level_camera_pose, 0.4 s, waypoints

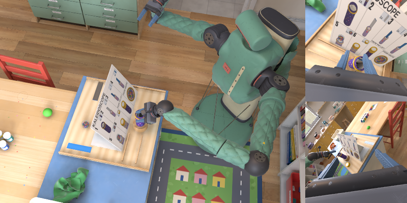R -23 1332 1306, -58 48 -66, -55 38 75, 110. L -53 1526 780, -67 73 14, -2 -21 98, 41. Base. Camera 1744, 1 87 50, 100 -2 0
R494833577442548434445538575110 L487881445433573514498479598041 B500500500

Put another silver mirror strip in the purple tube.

L477882429432571516465449579041
